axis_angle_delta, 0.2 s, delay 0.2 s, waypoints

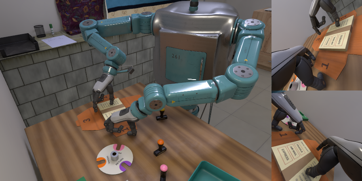R 527 -220 856, 15 9 -98, 97 -18 13, 48, tips 15 4 124, 15 91 125, 6 44 74. L 605 -82 820, 7 -9 -99, -40 91 -11, 31, tips 16 -15 108, 16 -79 108, 6 -43 74. Base. Camera 1013 247 1339, -72 -45 -53, -51 86 -3

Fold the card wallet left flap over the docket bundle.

right position: -0.2 0.0 -1.1; rotation: -0.30 0.93 -0.20 0.3; gripper: 5.4; thumb: 0.0 -0.4 0.0; index: 0.0 0.2 0.0; middle: 0.0 0.0 0.0
left position: -0.6 -1.0 0.0; rotation: -0.94 0.35 0.02 0.1; gripper: 3.3; thumb: 0.2 0.1 0.1; index: 0.0 0.0 0.0; middle: 0.0 0.0 0.1
base: 0.0 0.0 0.0
